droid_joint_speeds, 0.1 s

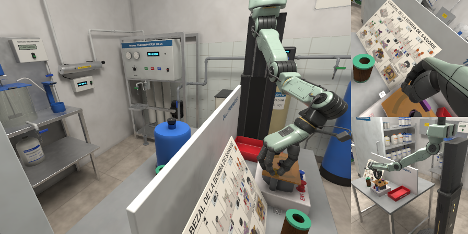R joints -22 52 36 -37 -86 90, 787 147 152, 1 0 -100, 41 -91 0, 5, tips 35 52 142, 30 73 149, 7 79 150, -13 51 69. Torso joints 737. Base. Camera 1382 85 576, -80 -46 -38, -47 88 -5

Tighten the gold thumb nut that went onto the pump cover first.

[0.01, 0.01, -0.02, 0.01, 0.02, 0.00, 0.57, -0.051, -0.063, -0.001, 0.000, 0.000, 0.000, 0.000, 0.000, 0.000, 0.000, -0.006, 0.016, 0.000, 0.000, 0.000, 0.00]
